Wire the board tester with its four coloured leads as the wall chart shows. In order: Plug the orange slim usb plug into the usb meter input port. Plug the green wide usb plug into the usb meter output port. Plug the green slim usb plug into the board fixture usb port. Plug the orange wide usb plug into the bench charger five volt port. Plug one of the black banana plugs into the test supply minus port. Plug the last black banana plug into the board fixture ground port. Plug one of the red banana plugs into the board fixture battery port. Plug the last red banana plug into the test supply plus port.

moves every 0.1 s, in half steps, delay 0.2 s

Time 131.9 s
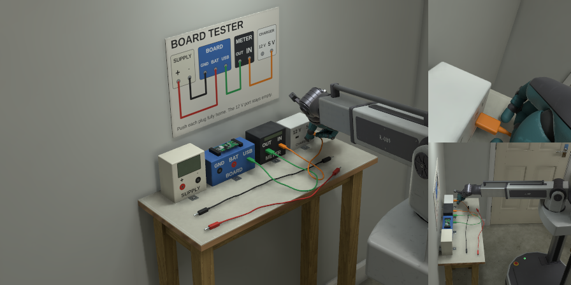C528 R575754733474593525578505563008t517530604i517569606m506537587r491531578l482532569e578701678

Ri500498499
R499498498
R501480487500498500500t500501499i500498499m500500499r500500499
R500462475500494500500t501504498i501495498m501499497r500499497l501500498
R480464458500484500500t501500500i500499500m501500500r500500499l501500500
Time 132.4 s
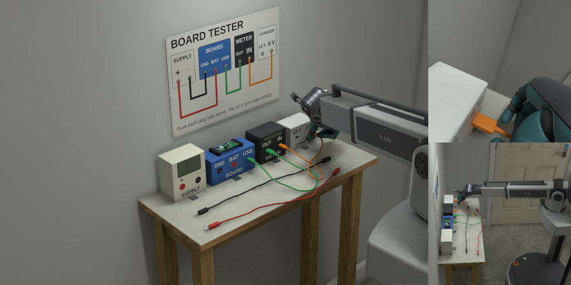C528 R576753733474593525578505563006t517530604i518566605m506537587r492532578l482532570e578700677

R458474443500474500500t501503499i501496499m500499499r500499498l501500499
R439482436500466500500t500498501i500502501m500500502r500500501l500500502
R431488436500464500500
R429492436499462498500i499502501
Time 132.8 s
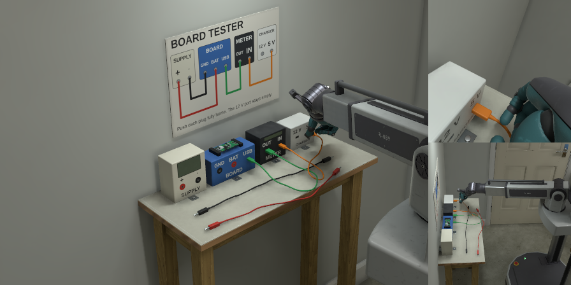C528 R570746723471593521568505573002t518533603i519563604m507536586r492531577l482532569e577694665

R428492434500462500500
R430492434500462500500
R430494434500462500500
R428496434500462500500
